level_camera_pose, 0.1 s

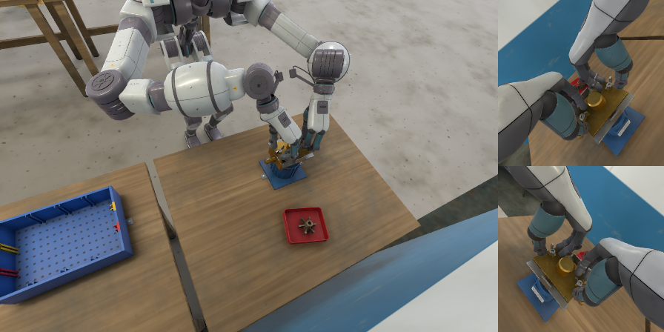R 170 648 464, 0 100 0, 74 0 -68, 26, tips 21 34 153, 34 81 154, 9 81 154. L 264 648 510, 0 100 -1, -6 1 100, 27, tips 21 -34 153, 34 -81 155, 9 -81 154. Base. Camera 823, 8 85 51, 100 -10 0
R542662366500600500574500432026t500500500i500500500m500500500 L566662378500600499494501600027t500500500i500500500m500500500 B500500500

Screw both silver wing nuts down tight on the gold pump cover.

R541658366502600498574497432026 L567657378501600497494504600027m500499500
